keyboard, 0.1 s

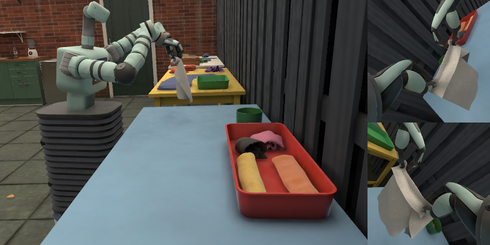R -46 117 1520, 23 97 11, 88 -26 41, 4, tips 10 34 103, 17 49 105, 4 52 106. L -40 116 1647, 21 97 -15, -80 26 53, 1, tips 15 -36 103, 15 -49 105, 4 -49 105. Base. Camera 425, -1 29 96, 100 4 0

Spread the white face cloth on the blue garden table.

R> x4 L> x1
